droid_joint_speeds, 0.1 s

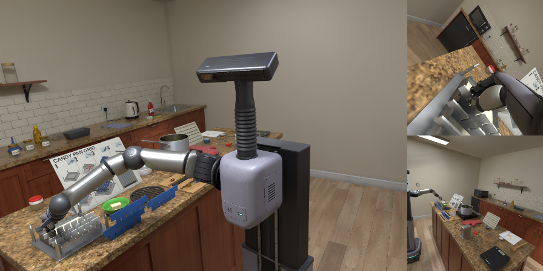R joints 114 59 30 59 -112 -59 93, 502 -613 64, -4 -21 -98, 16 -97 20, 0, tips 13 33 104, 19 43 106, 5 42 105, -8 36 47. Torso joints 827. Base. Camera 719 507 657, -67 -70 -26, -71 70 -8

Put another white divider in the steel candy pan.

[-0.09, 0.02, 0.09, 0.00, -0.06, 0.00, 0.03, 1.00, 0.000, 0.000, 0.000, 0.000, 0.000, 0.000, 0.000, 0.000, 0.000, 0.000, 0.000, 0.000, 0.000, 0.000, 0.000, 0.00]
